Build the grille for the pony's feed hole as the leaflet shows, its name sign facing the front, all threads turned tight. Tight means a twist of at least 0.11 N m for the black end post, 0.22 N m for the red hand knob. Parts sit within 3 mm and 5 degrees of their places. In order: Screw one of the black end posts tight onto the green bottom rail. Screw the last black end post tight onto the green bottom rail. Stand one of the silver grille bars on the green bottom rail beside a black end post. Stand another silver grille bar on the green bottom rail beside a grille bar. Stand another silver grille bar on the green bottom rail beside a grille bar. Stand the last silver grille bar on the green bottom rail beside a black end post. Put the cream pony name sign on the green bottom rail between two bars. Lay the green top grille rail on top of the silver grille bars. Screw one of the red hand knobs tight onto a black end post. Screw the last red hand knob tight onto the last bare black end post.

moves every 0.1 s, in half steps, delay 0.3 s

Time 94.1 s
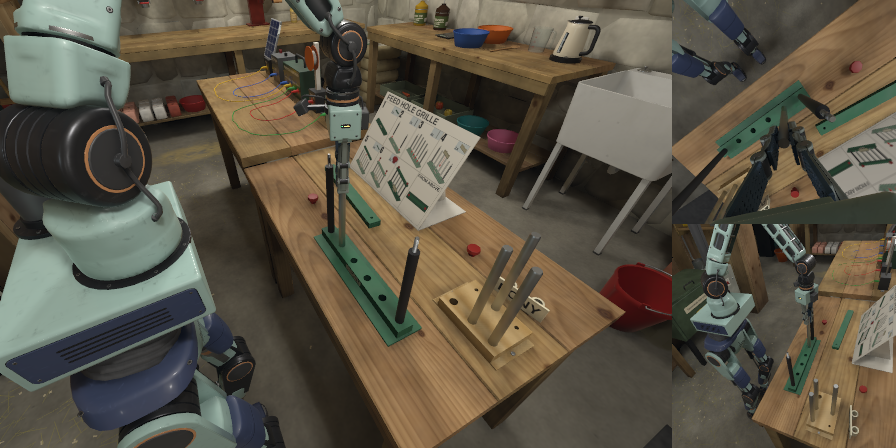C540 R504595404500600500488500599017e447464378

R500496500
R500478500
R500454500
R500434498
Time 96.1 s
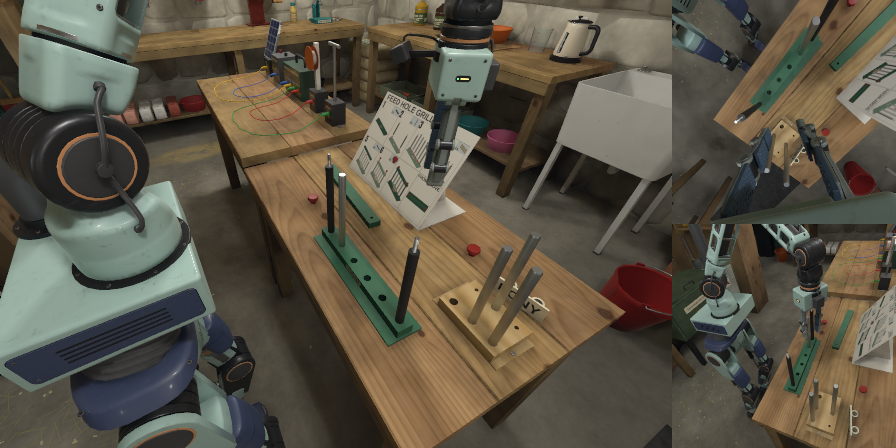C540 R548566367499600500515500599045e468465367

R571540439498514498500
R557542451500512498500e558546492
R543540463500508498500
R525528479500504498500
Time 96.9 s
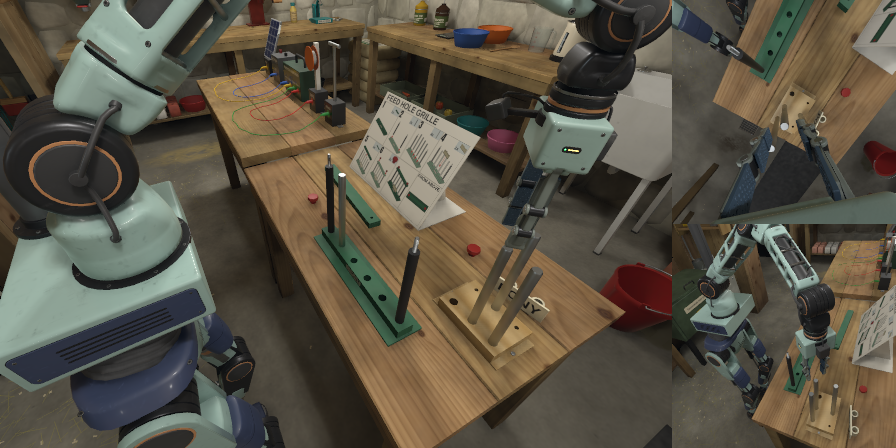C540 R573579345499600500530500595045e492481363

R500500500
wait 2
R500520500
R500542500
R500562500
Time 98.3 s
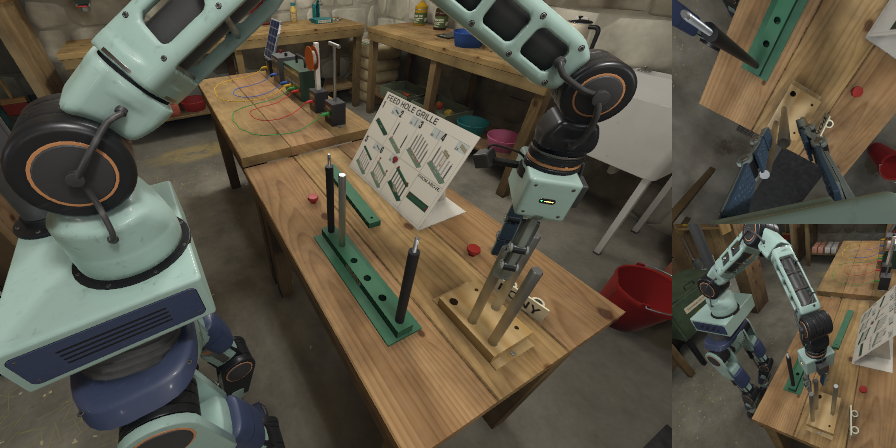C540 R573596345500600500530500595045e497488364

R500500500500500500460
R500500500500500500465
hold
hold
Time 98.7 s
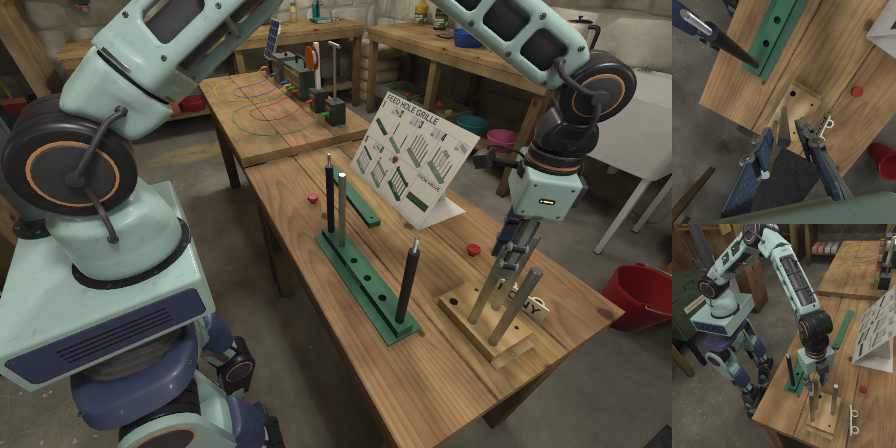C540 R573596345500600500530500595023e496488364

hold
hold
R500478500
R500456502
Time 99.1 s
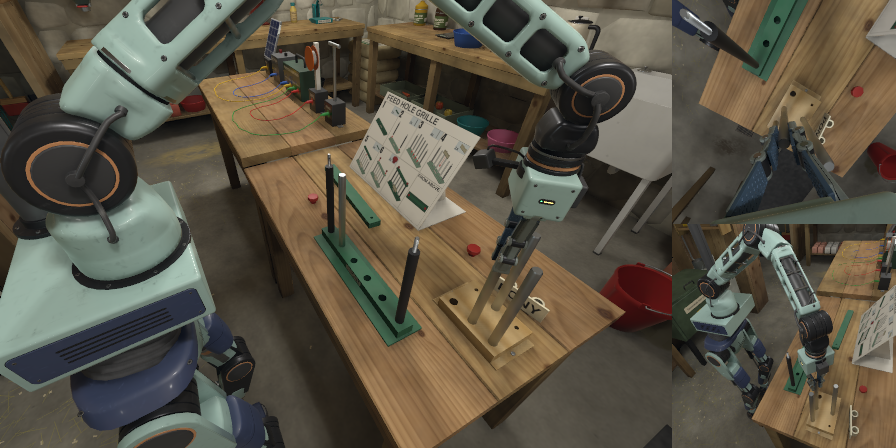C540 R573596345500600500530500595017e497488364

R495440505
R487434510500498500500e471470508
R468442526500492500500
R450452544500486500500
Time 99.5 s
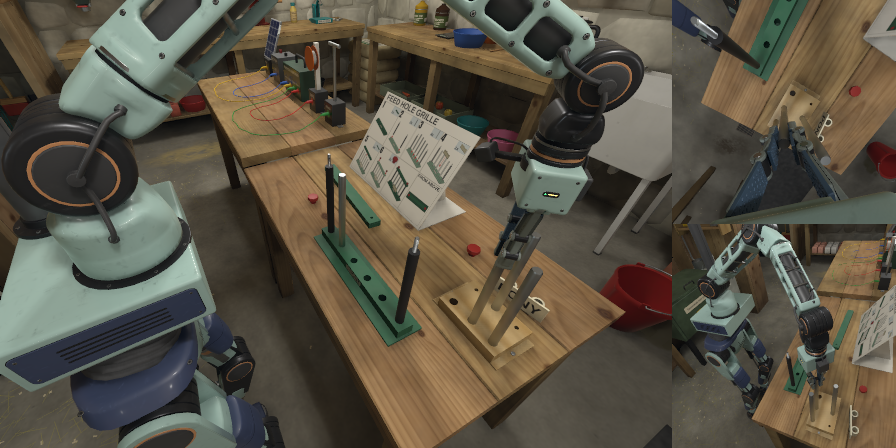C540 R573590346500600500530500595017e494484364

R434464554500484500500
R427474559500484502500
R423488562500484502500
R423498562500482502500
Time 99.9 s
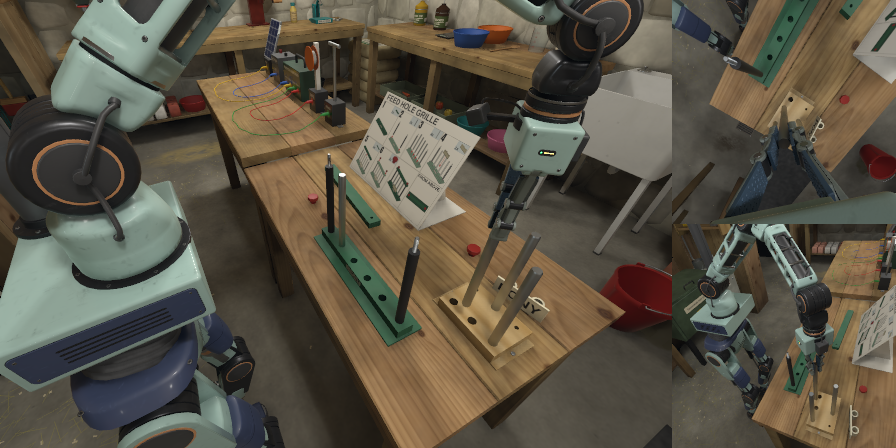C540 R565578352501600500523500597017e482474367

R423504562500482502500
R425508561500484502500
R423514562502484502500e446480509
R423518562500482502500
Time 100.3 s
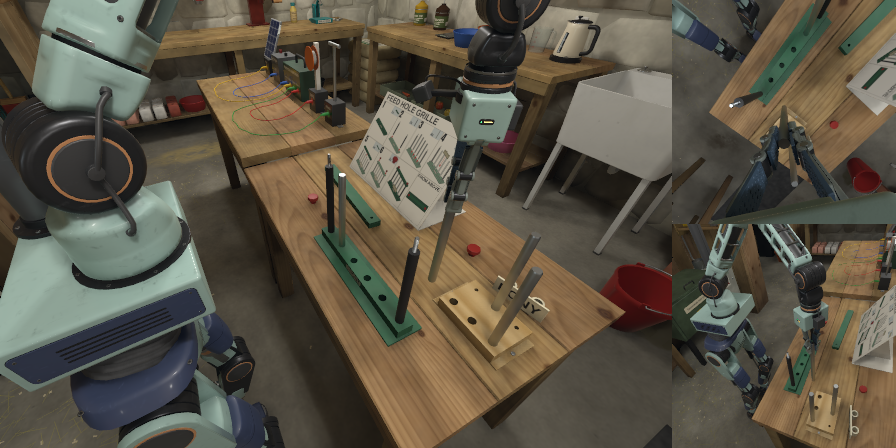C540 R548576366501600500510500599017e468466369

R425520561500484500500
R428520557500484500500
R437518550502486502500
R450514540502488502500
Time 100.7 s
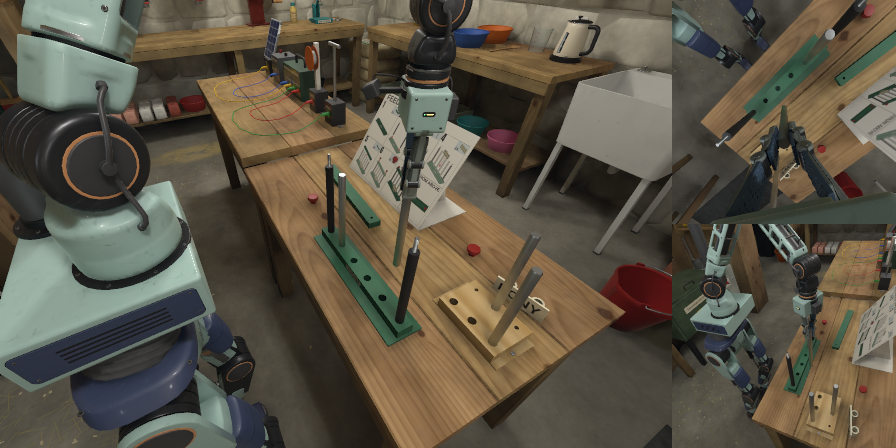C540 R531580379500600499497501600017e456462370

R469508524
R487502510
R496500503
R500500502500498500500
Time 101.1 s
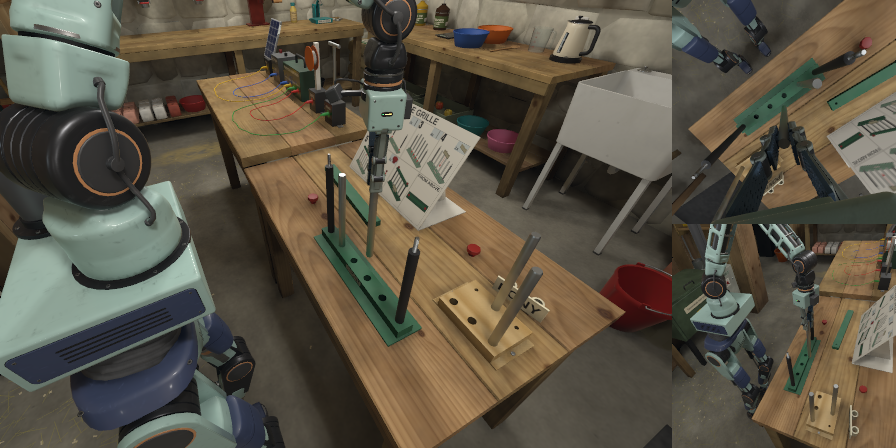C540 R518584389500600500488500599017e451460370

hold
hold
hold
hold
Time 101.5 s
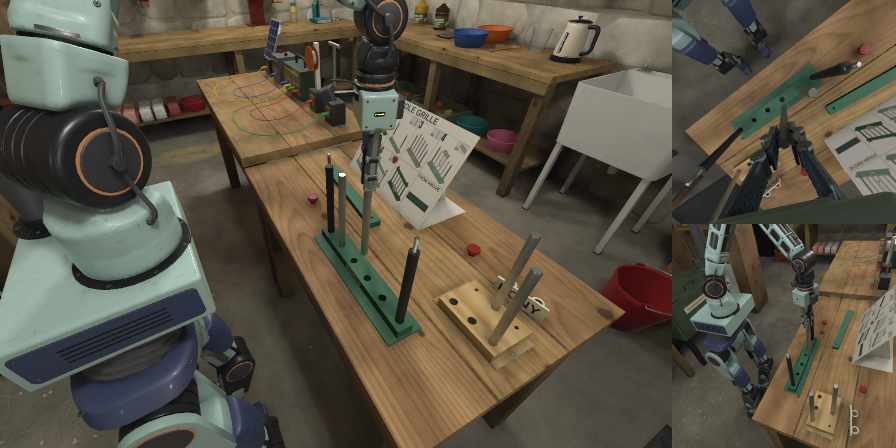C540 R518584390500600500487500599017e451460370

hold
R488504498
R478508497
R474510497
R476510497
R482512498
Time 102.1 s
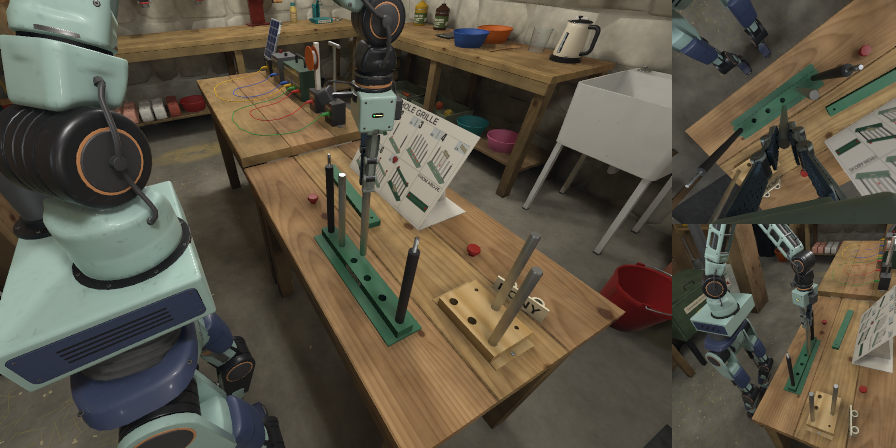C540 R515585389500600500487500599017e450459370

R490514499
R496514499
R498512500
R500512500
